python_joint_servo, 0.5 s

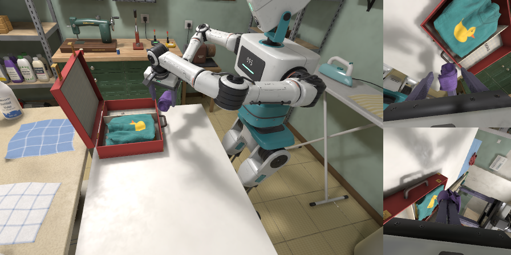R joints 90 68 -114 122 153 0 173, 486 -96 163, 51 78 -35, -11 46 88, 4. L joints 96 9 -88 67 -70 81 113, 502 -62 188, -11 -34 -93, 83 -55 10, 88. Torso joints 345. Base. Camera 618 729 681, -24 -74 -63, -96 26 7
right.servo_j([1.568, 1.187, -1.989, 2.132, 2.669, -0.004, 3.028])
right.gripper.move(0.004)
left.servo_j([1.677, 0.154, -1.540, 1.170, -1.214, 1.421, 1.978])
left.gripper.move(0.088)
torso.move(0.345)
base.move(0.000, 0.000, 0.000)

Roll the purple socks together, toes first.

right.servo_j([1.567, 1.188, -1.988, 2.132, 2.670, -0.004, 3.029])
right.gripper.move(0.000)
left.servo_j([1.625, 0.132, -1.572, 1.186, -1.248, 1.363, 1.997])
